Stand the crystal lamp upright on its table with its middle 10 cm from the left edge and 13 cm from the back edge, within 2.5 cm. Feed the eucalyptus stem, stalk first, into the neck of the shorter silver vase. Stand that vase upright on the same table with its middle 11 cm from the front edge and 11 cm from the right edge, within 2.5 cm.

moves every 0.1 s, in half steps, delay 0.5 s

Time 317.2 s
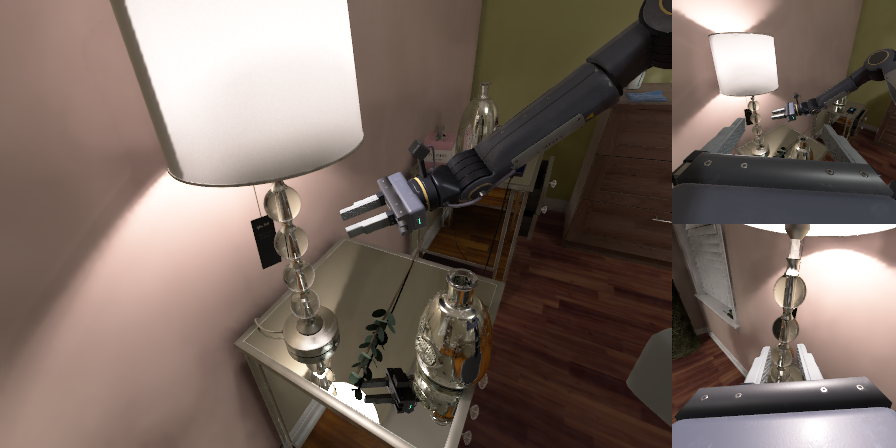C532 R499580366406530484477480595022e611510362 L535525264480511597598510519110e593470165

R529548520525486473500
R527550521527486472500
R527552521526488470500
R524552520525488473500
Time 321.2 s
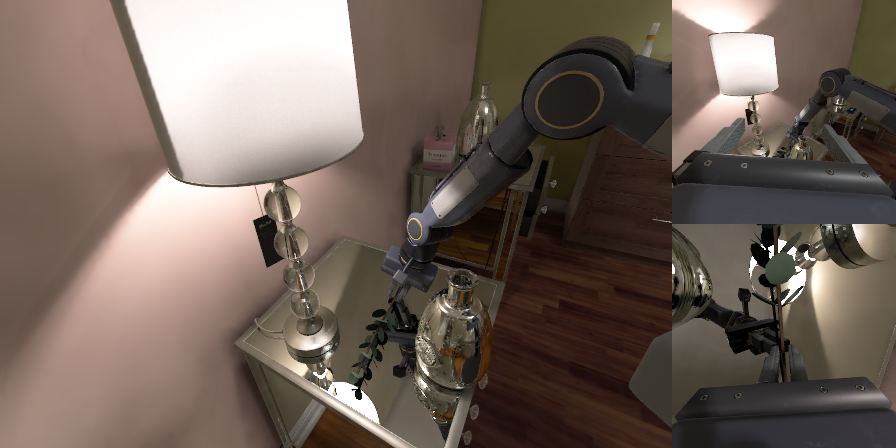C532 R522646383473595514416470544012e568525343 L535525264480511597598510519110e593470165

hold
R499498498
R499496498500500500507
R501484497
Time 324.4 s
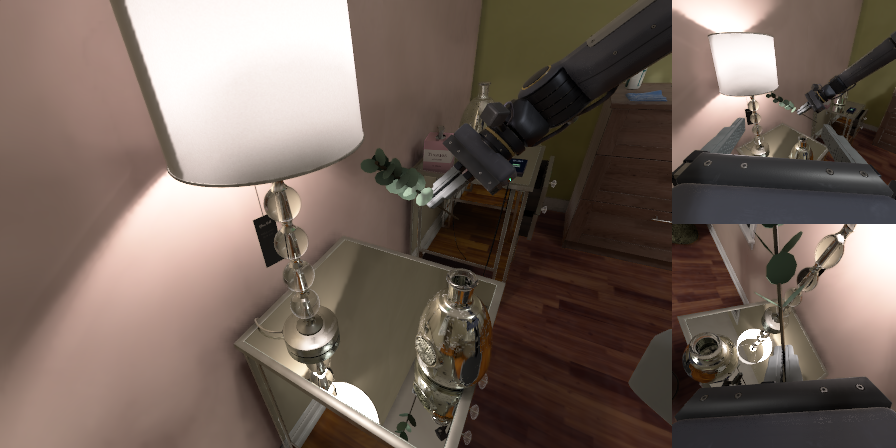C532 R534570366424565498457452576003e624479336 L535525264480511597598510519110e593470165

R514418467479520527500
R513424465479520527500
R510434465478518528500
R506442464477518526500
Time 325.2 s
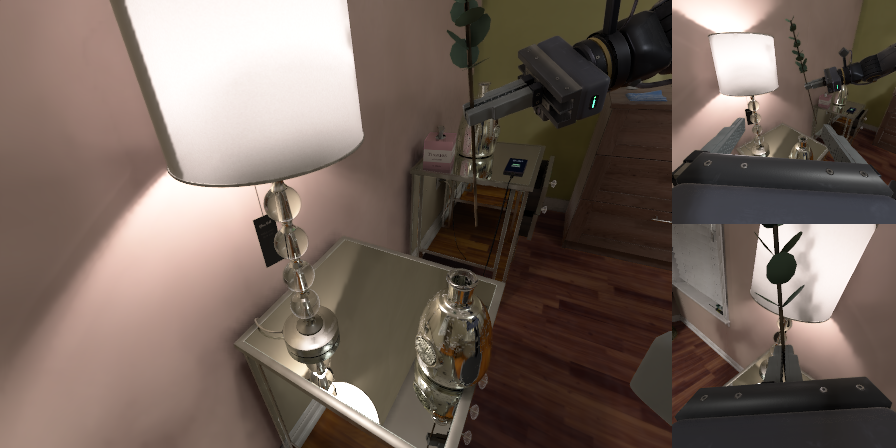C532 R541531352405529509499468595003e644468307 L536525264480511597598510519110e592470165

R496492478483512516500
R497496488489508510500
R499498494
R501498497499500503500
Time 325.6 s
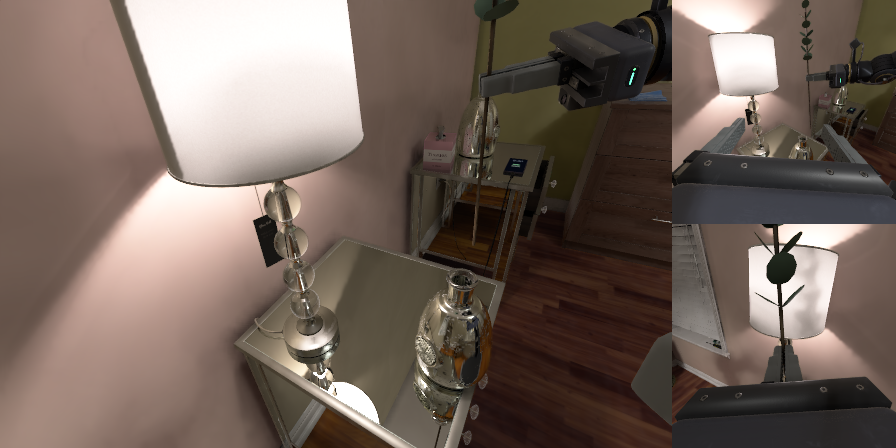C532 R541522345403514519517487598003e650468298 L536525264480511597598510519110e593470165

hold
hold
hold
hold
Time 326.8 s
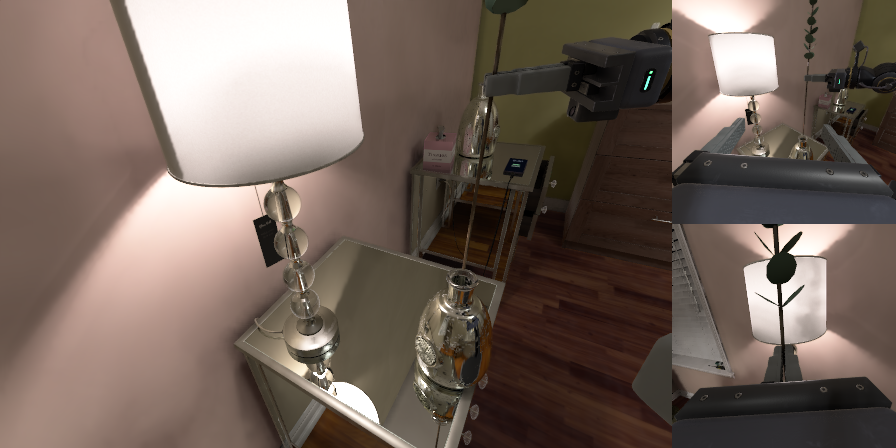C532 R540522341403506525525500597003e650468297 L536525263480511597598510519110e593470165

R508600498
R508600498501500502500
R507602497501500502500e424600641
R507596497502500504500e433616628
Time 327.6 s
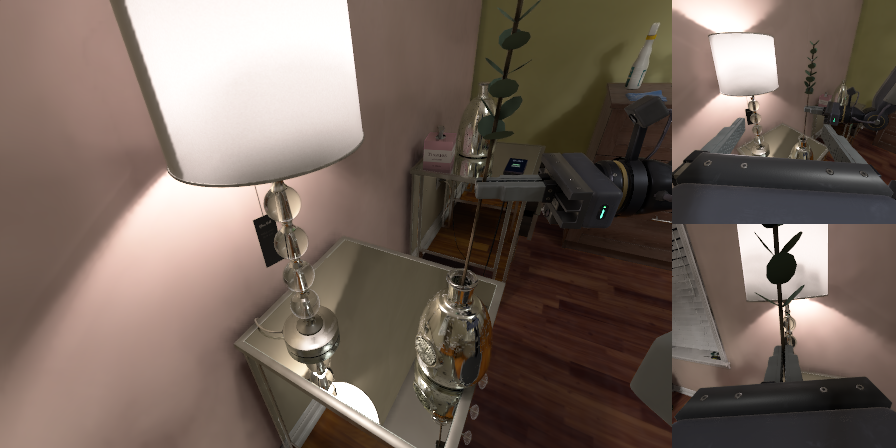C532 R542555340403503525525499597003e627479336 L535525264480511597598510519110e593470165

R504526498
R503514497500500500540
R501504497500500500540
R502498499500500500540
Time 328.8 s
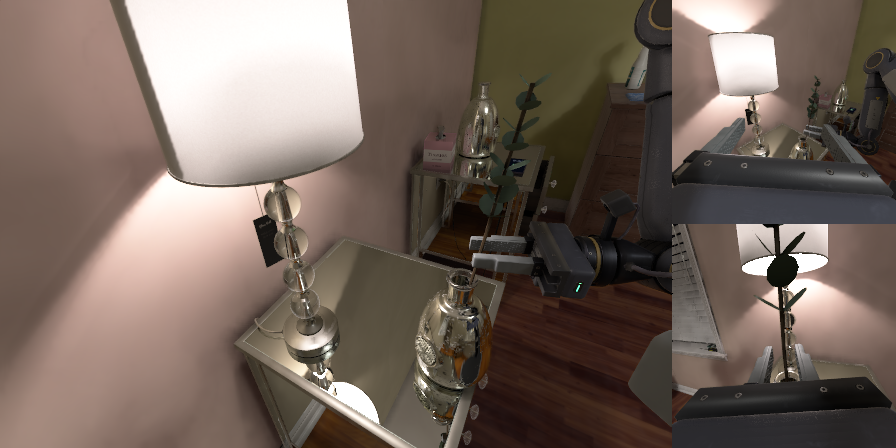C532 R544579340403500525525499597038e612512363 L535525264480511597598510519110e592470165

hold
R494498501
R484500503
R472506506
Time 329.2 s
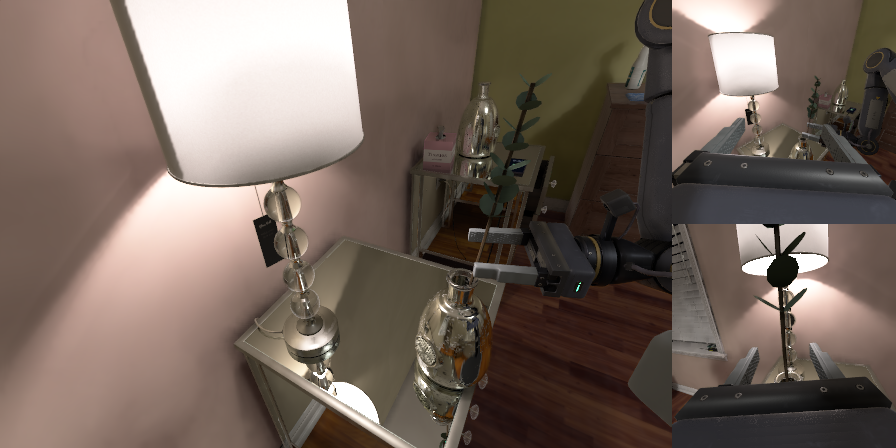C532 R544579340403500525525499597072e612511363 L535525264480511597598510519110e593470165

R468514508499500498500
R475528507498500496500
R486542502497500495500
R496552500499500494500
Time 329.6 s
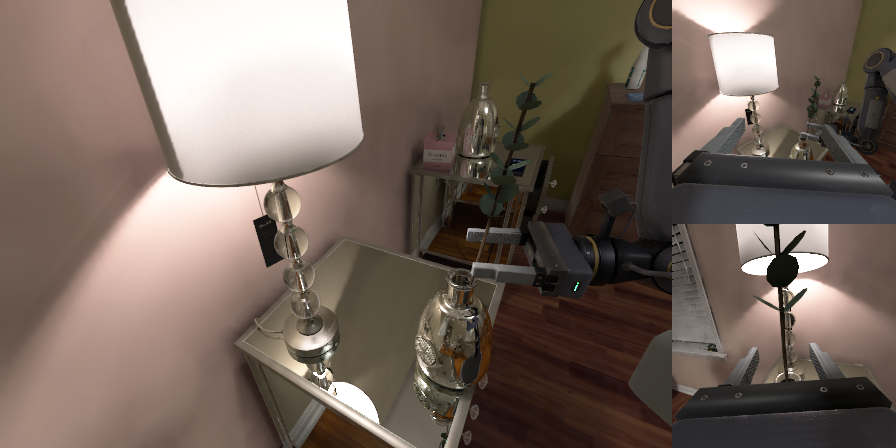C532 R543579340403500525525499597072e611511363 L535525264480511597598510519110e593470165

R502556499498500492500
R504552498497500493500
R502548499497500495500
R502534499498500496500
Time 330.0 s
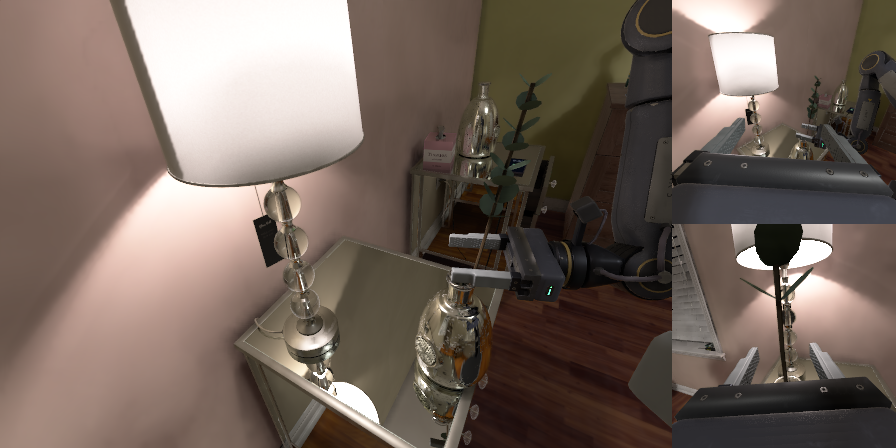C532 R537583342403501525525499597072e608514363 L535525264480511597598510519110e593470165

R502522499
R502510499499500498500
hold
R501498497
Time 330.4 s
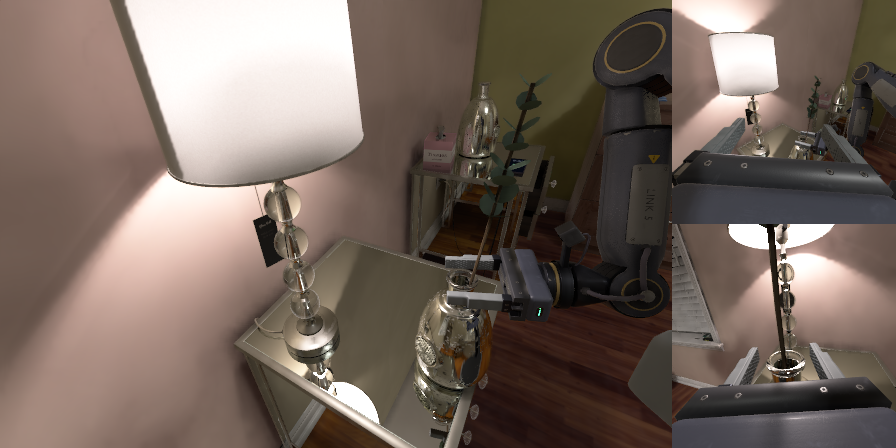C532 R537595342403507525525500597072e604523366 L535525264480511597598510519110e593470165

R501498497500500500494
hold
hold
hold
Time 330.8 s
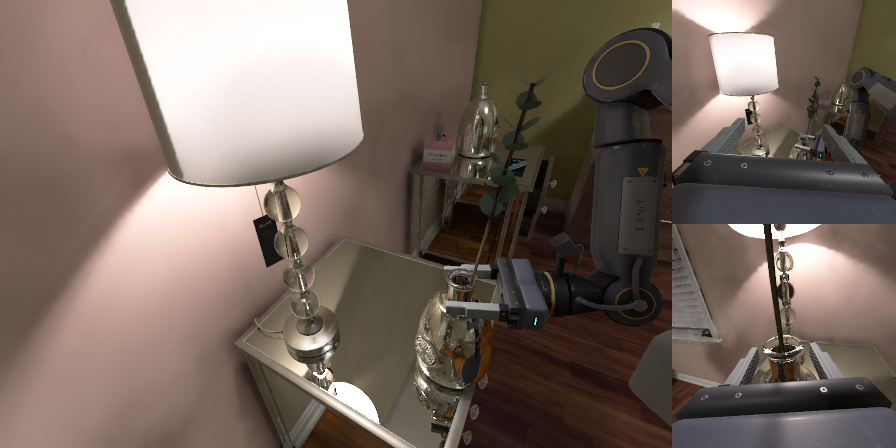C532 R537599342403509525525500597072e603528367 L535525264480511597598510519110e593470165

R502498499500500500494
R502498499500500500494
R502498499500500500494
R501498497500500500494
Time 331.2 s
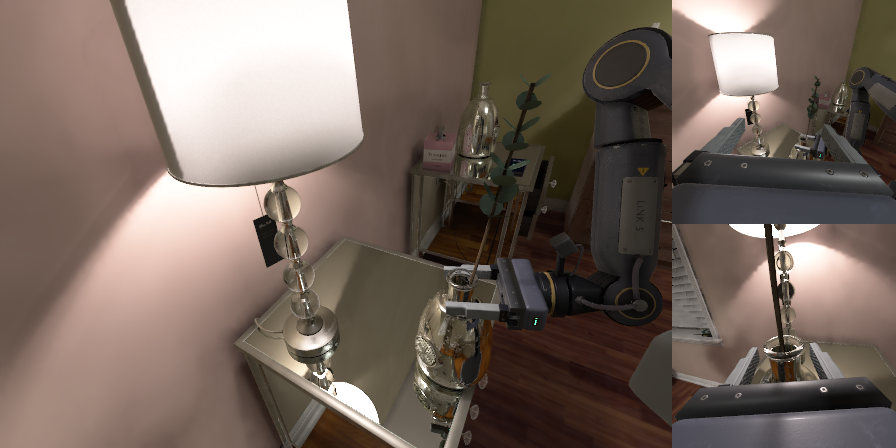C532 R536599342403509525525500597069e603528367 L535525264480511597598510519110e593470165

R501498497500500500494
R501498497501500502494
R502498499501500502494
R502498499500500500494
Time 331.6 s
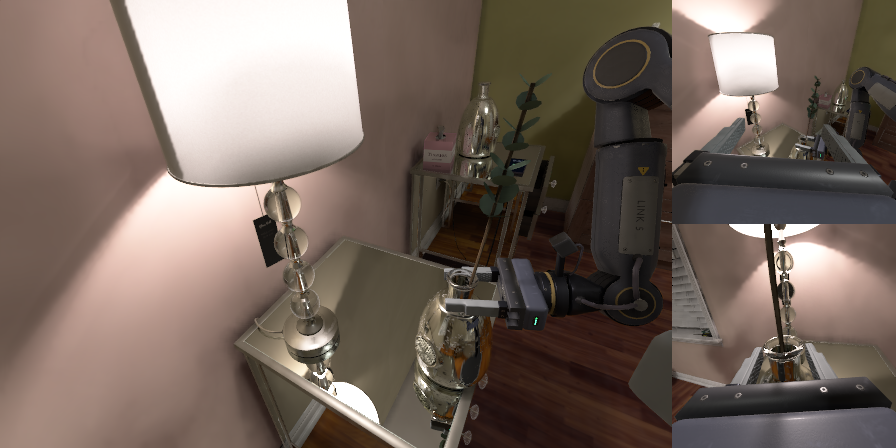C532 R537599342403509525525500597057e603528367 L535525264480511597598510519110e593470165

R502498499500500500494
R502498499500500500494
R502498499500500500494
hold
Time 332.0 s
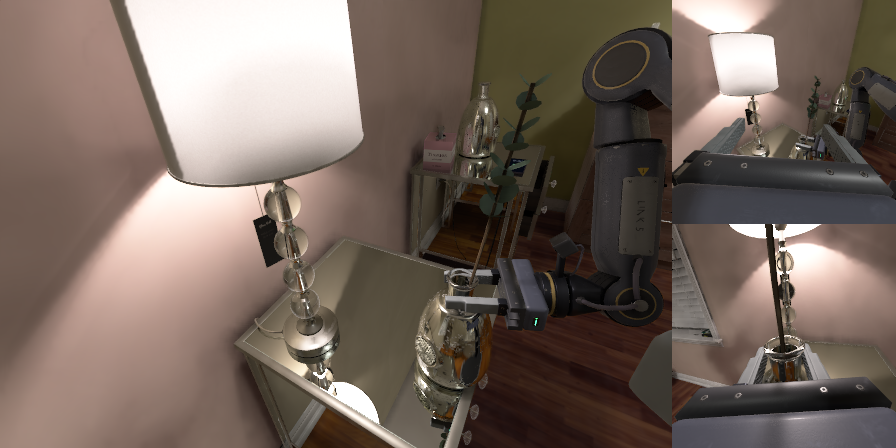C532 R536599342403508525525500597045e603528367 L535525264480511597598510519110e593470165

R501498497502500499494
R501494497
R502488499
R502480499
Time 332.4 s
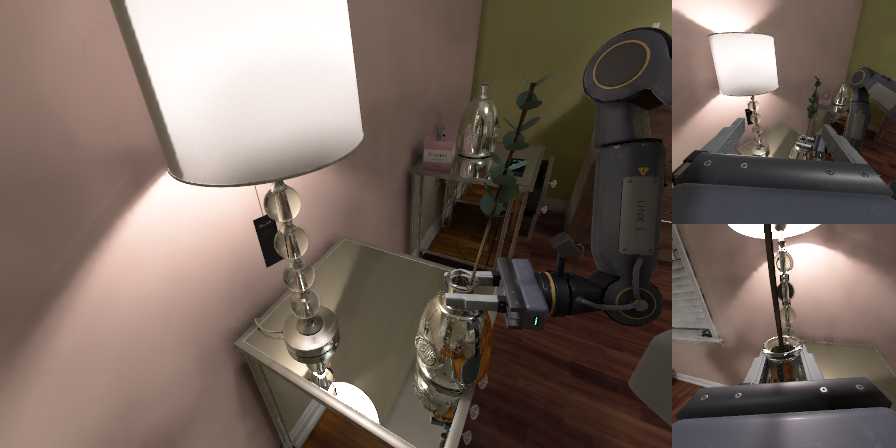C532 R537599342403509525525500597038e603528367 L535525264480511597598510519110e593470165

R501472497
R501476497
R500480500
R500488500
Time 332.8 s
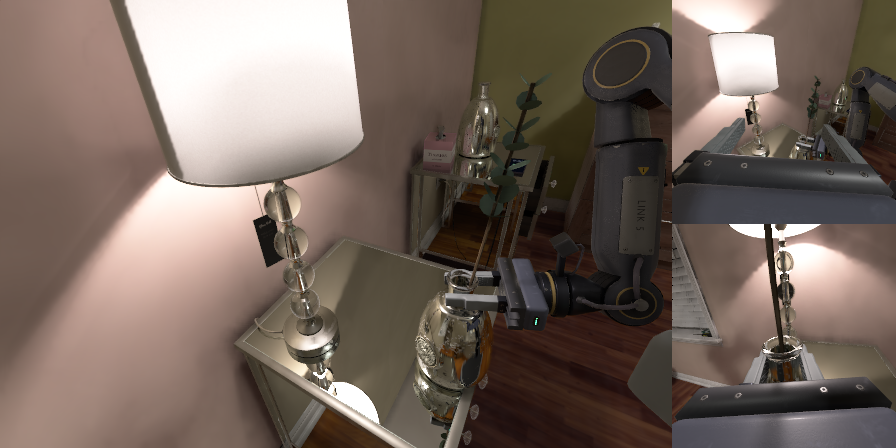C532 R537599342404509525525500597038e603528367 L535525264480511597598510519110e593470165

hold
hold
R503496505
R506496517
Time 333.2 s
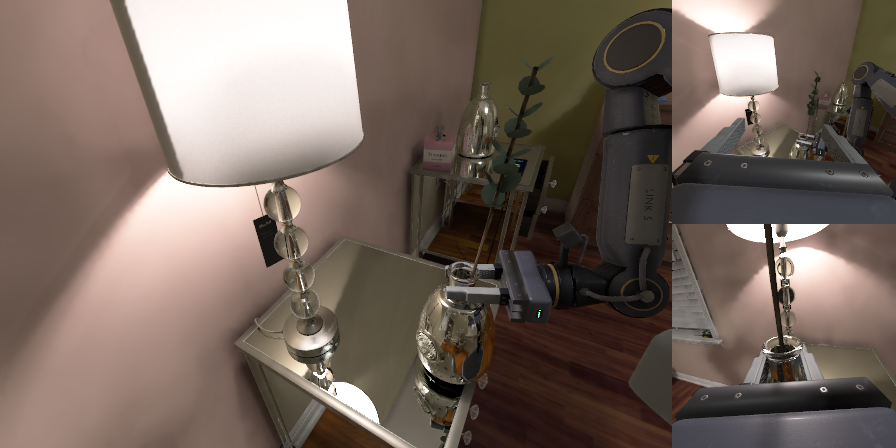C532 R537595342404509525525500597038e604523366 L535525264480511597598510519110e593470165

R510496535
R512496550
R512496560
R513496567
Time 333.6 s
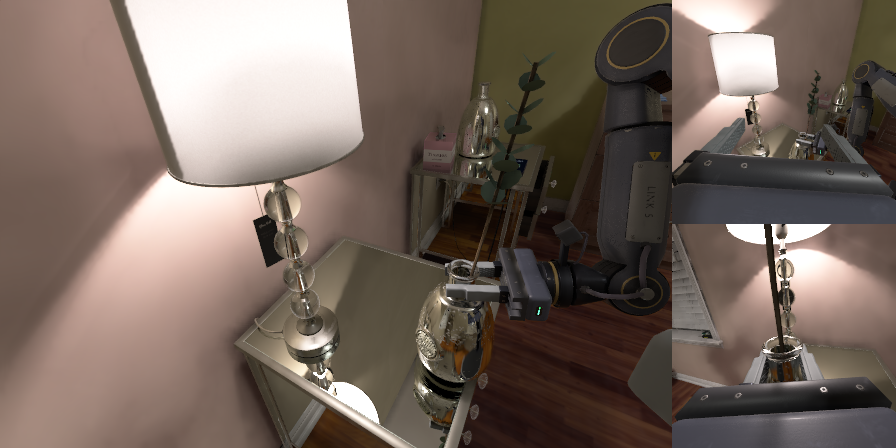C532 R536594342404509525525500597038e604522366 L535525264480511597598510519110e593470165

R514496568
R514496568
R513496567
R514496568
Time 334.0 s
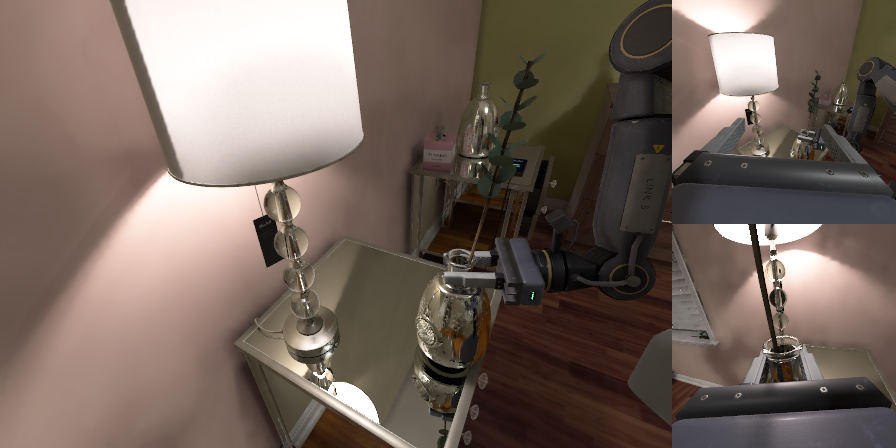C532 R538594350403509524524500597038e608519366 L535525264480511597598510519110e593470165

R515496566501502502500
R513500562
R509504549
R508510532
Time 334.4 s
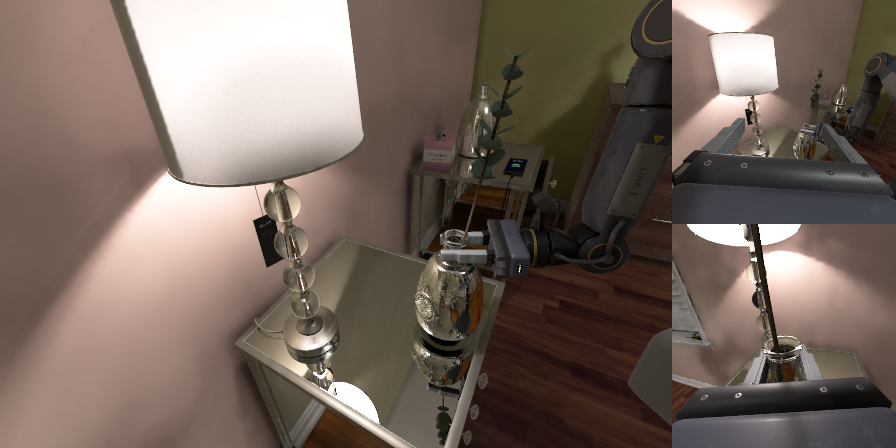C532 R541595365403509524524500597038e614515365 L535525264480511597598510519110e593470165

R505514515
R502516504
R501510497
R501506497500500500532
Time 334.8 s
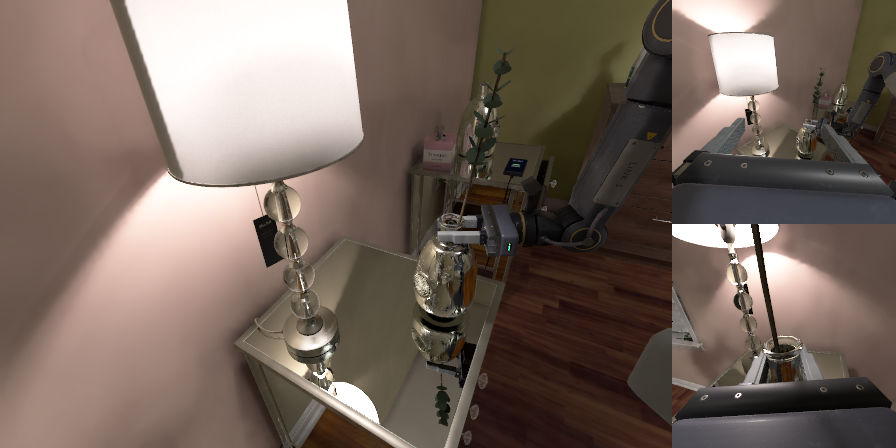C532 R543595379404508525525500597038e618514365 L536525264480511597598510519110e593470165

hold
hold
hold
hold
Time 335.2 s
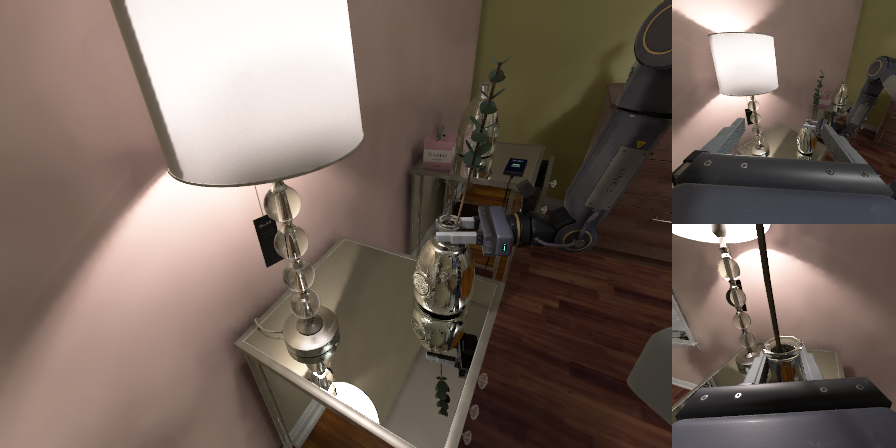C532 R544599383404508525525500597038e618518367 L535525264480511597598510519110e593470165

hold
hold
hold
R519496493500500500540
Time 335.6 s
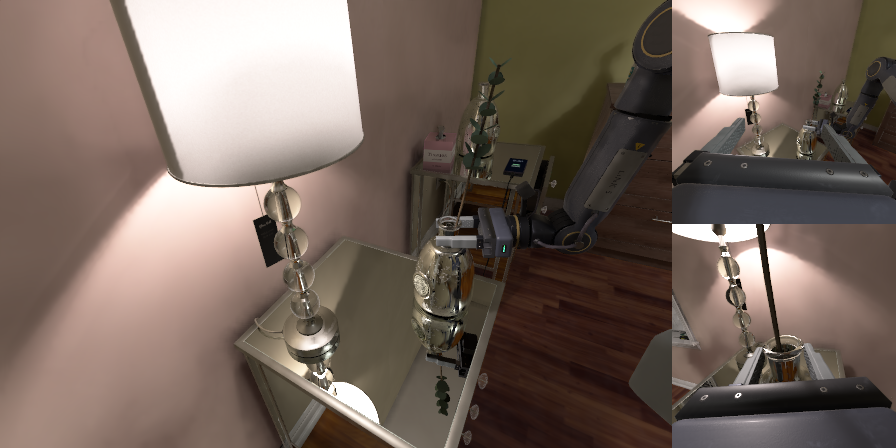C532 R544599383404509525525500597063e618518367 L535525264480511597598510519110e593470165

R539494489
R563490484
R582486477
R592476475
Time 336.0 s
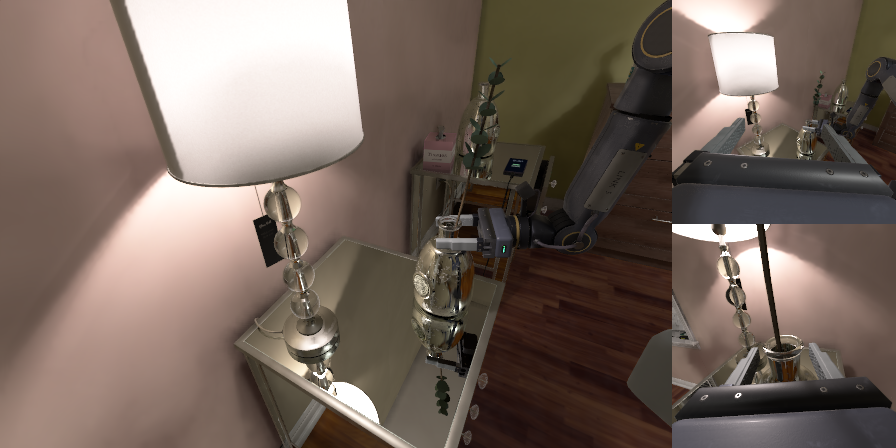C532 R544600383404509525525500597070e617518367 L535525264480511597598510519110e592470165

R592468475
R574470479
R554476484
R525488493
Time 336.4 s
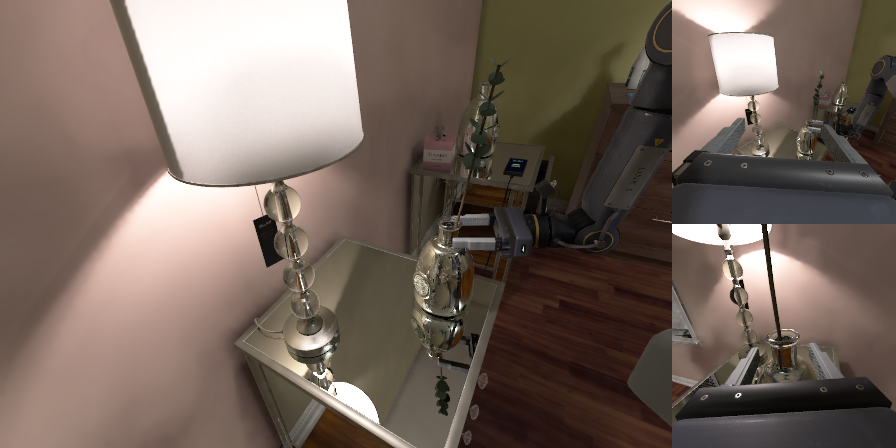C532 R554598380404509525525500597076e621516367 L535525264480511597598510519110e593470165

R507494497
hold
hold
hold
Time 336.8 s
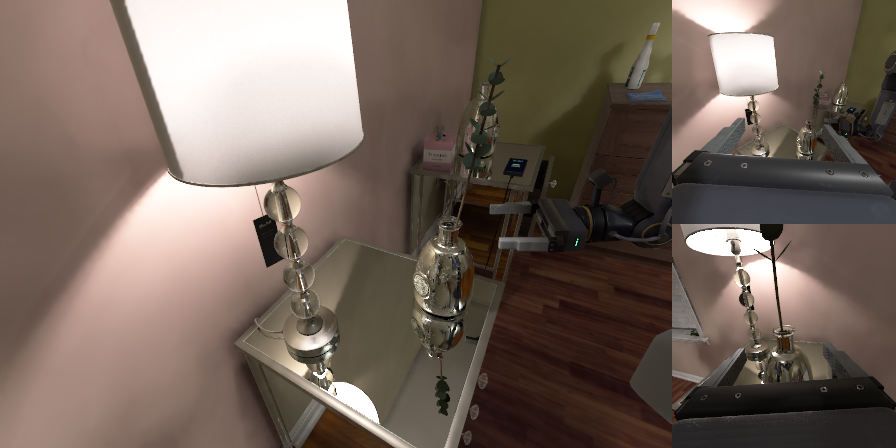C532 R572592375404509525525500597110e632509364 L536525264480511597598510519110e592470165

hold
hold
hold
hold
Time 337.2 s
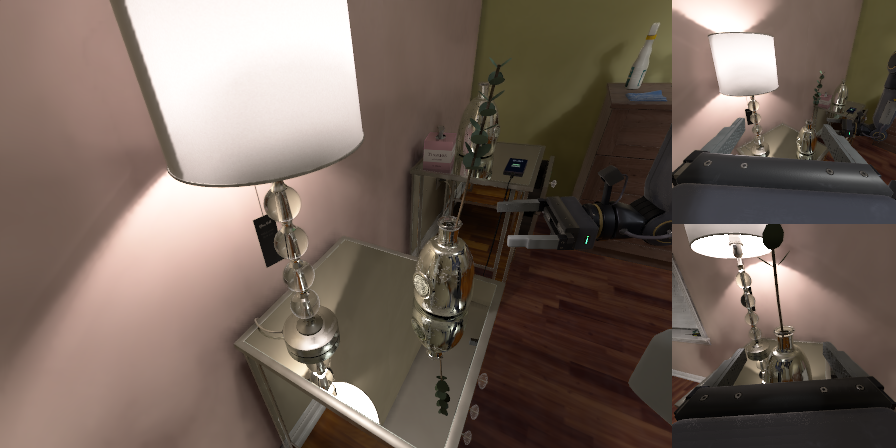C532 R573592375404509525525500597110e632509364 L536525264480511597598510519110e592470165

hold
hold
hold
hold
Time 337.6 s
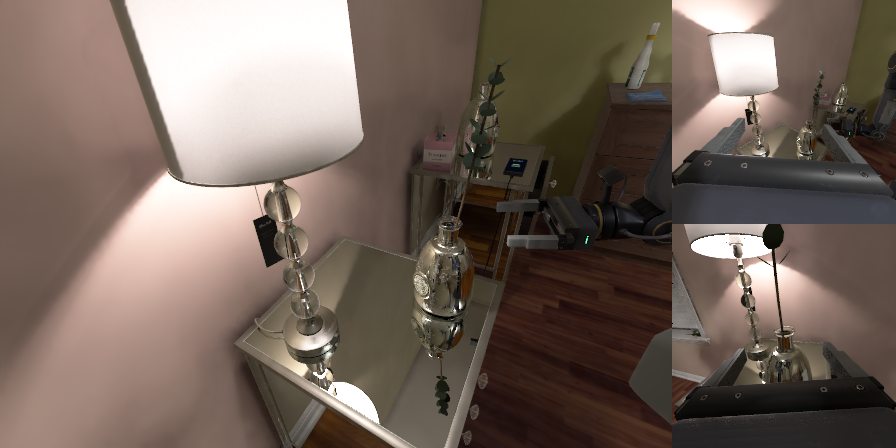C532 R573592375404509525525500597110e632509364 L536525264480511597598510519110e592470165

hold
hold
hold
hold
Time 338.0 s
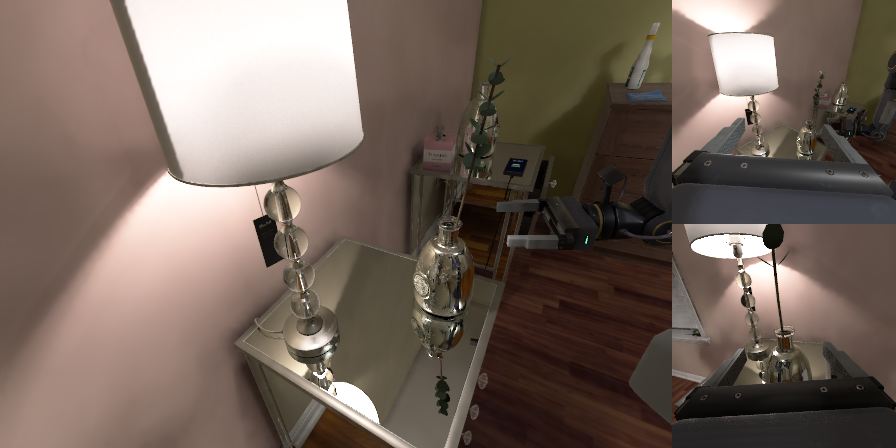C532 R573592375404509525525500597110e632509364 L536525264480511597598510519110e593470165

hold
hold
hold
hold
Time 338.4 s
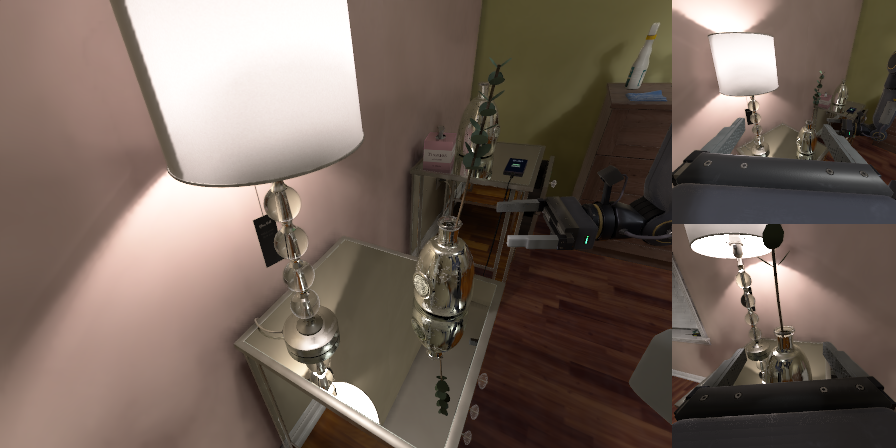C532 R573592375404509525525500597110e632509364 L536525264480511597598510519110e593470165

done
